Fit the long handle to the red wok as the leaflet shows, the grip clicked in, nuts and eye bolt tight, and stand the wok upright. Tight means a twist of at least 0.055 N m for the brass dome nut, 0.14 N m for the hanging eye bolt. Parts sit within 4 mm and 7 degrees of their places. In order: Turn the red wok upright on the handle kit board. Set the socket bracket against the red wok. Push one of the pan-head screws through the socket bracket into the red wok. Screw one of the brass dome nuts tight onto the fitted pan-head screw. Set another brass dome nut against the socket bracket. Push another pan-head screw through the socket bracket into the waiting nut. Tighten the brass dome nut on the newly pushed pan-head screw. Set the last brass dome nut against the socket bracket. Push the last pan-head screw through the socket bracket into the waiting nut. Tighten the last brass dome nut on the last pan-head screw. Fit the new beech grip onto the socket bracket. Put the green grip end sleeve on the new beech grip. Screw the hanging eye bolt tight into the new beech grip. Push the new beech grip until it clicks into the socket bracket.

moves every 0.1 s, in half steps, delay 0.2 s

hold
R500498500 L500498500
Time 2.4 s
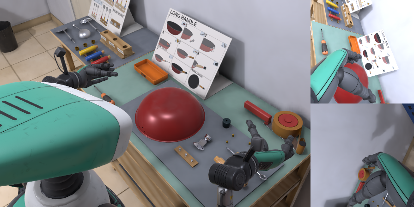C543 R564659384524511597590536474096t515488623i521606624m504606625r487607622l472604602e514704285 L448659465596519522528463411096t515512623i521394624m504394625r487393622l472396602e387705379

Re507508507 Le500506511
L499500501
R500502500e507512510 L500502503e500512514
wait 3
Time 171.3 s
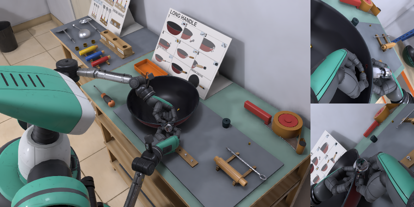C543 R494721450491514599599513507000t517535606i519554608m506544565r490542558l479541552e438749333 L493721451507538408408466479000t519463606i519445609m506455562r490458556l478458551e386693515

L500500494
Lt501481488i505521484r500499500
Lt500493496i501508495
Lt500501500i500499500r500501500
Lr500501500
Lt500502500i500498500
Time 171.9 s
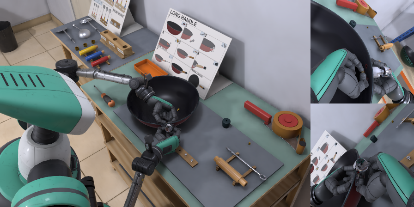C543 R494721450491514599599513507000t517535606i519554608m506544565r490542558l479541552e438749333 L493721451507538408408467479000t519464606i519445609m506455562r490457556l478458551e386693515

Lt500503500i500497501
Lt500505500i499493500m500501502r500500501l500501501
Lt500503500i499493500m500501506r500501504l501503503
Lt499500500i499493500l500501504
Li499495501m500500506r500501507l500501503
L499500499497498506500i499496502m500500506l500501505
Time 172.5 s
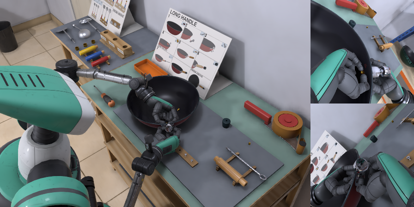C543 R494721451491514599599513507000t517535606i519554608m506544565r490542558l479541552e438749333 L493721451507538408408467479005t519469606i518441607m506456565r490459557l478459552e386693515

L499500499495486535500r500500504l501501504
L499502499494474569500m500501503r500500502l501500504
L499502496493466589500m500500502r500500502
L499504496493462597500i500499501
L497504497493460600500e587498487
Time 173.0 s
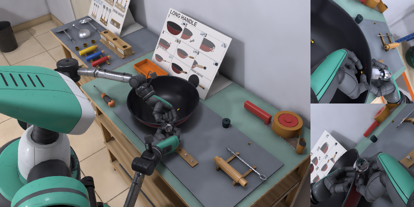C543 R493721451491514599599513507000t517535606i519554608m506544565r490542558l479541552e438749333 L493721451507537408421446472006t518467606i518437608m506456573r490460565l479461558e388692515

L499502496493462597500i499500502
L497500494495474568500
L497500494498490530500
hold
L499502496
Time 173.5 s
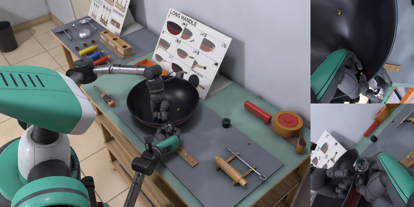C543 R494721451491514599599513507000t517535606i519554608m506544565r490542558l479541552e438749333 L493721451508538408494408461005t518467606i518439607m506456574r490460566l479461559e407692512

L499502496498500504500t500499500i500501501
L499502496498496516500t500496500i501505500
L500500494496490528500
L502498496496490525500t500498500i501505500
Lt500502500i500504501
